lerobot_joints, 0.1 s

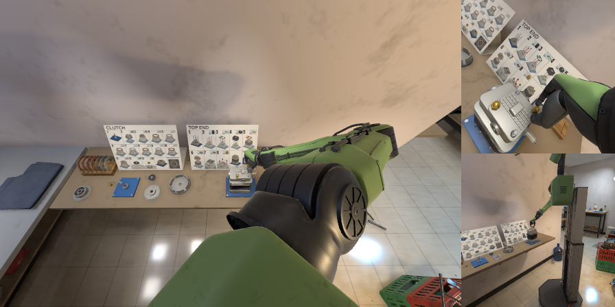R joints -48 68 116 -42 89, 302 -428 212, 2 1 -100, 89 -45 1, 10, tips 14 30 124, 15 65 126, 6 44 67, -11 42 60. Torso joints 927. Base. Head -49 54. Camera 98 -55 893, 38 -44 -81, -75 -66 0
{"j1.pos": -48.5, "j2.pos": 67.6, "j3.pos": 115.6, "j4.pos": -42.4, "j5.pos": 89.2, "grip.pos": 10, "thumb_x.pos": 14.4, "thumb_y.pos": 29.7, "thumb_z.pos": 123.9, "index_x.pos": 15.3, "index_y.pos": 64.8, "index_z.pos": 125.5, "middle_x.pos": 6.3, "middle_y.pos": 43.6, "middle_z.pos": 67.4, "ring_x.pos": -10.7, "ring_y.pos": 42.1, "ring_z.pos": 60.0, "t1.pos": 927.4, "forward.pos": 0.0, "left.pos": 0.0, "turn_left.pos": 0.0, "pan.pos": -48.7, "tilt.pos": 54.4}

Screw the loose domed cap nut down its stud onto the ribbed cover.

{"j1.pos": -49.4, "j2.pos": 69.4, "j3.pos": 115.3, "j4.pos": -42.5, "j5.pos": 90.5, "grip.pos": 10, "thumb_x.pos": 14.5, "thumb_y.pos": 30.2, "thumb_z.pos": 124.0, "index_x.pos": 15.3, "index_y.pos": 64.1, "index_z.pos": 125.4, "middle_x.pos": 6.3, "middle_y.pos": 43.6, "middle_z.pos": 70.4, "ring_x.pos": -9.7, "ring_y.pos": 41.0, "ring_z.pos": 64.6, "t1.pos": 927.4, "forward.pos": 0.0, "left.pos": 0.0, "turn_left.pos": 0.0, "pan.pos": -48.6, "tilt.pos": 54.4}
